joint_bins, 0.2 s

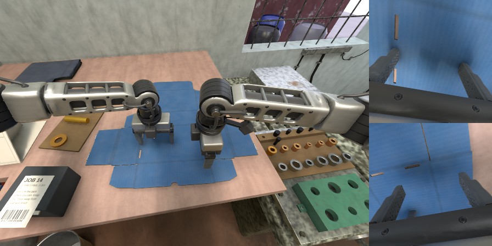R joints 70 28 -84 114 -110 94 -9, 363 -61 68, 6 0 -100, -100 -6 -5, 90. L joints 77 30 -98 96 -103 77 -109, 433 101 15, 1 0 -100, 4 -100 0, 99. Torso joints 449. Base. Head 0 49. Camera 115 0 470, 66 0 -75, 0 -100 0

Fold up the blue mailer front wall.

123 131 123 144 118 127 140 209 128 128 128 128 128 128 130 231 128 128 128 128 128 128
